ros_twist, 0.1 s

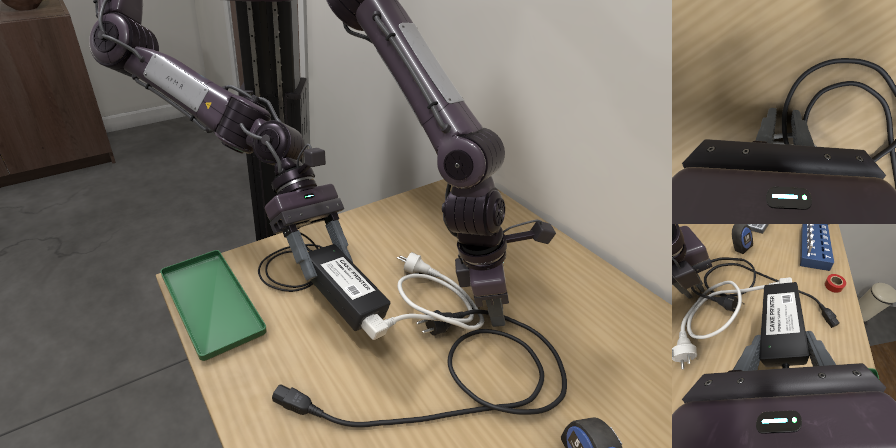R 560 221 104, 64 45 -62, 67 -72 18, 60. L 547 496 17, 2 34 -94, 100 -7 0, 22. Camera 1105 282 606, -79 -7 -61, -10 100 1

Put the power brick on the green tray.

right_twist: {linear: {x: 0.000, y: 0.000, z: 0.000}, angular: {x: 0.00, y: 0.00, z: 0.00}}
right_gripper: {position: 0.050}
left_twist: {linear: {x: 0.000, y: 0.000, z: 0.000}, angular: {x: 0.00, y: 0.00, z: 0.00}}
left_gripper: {position: 0.000}
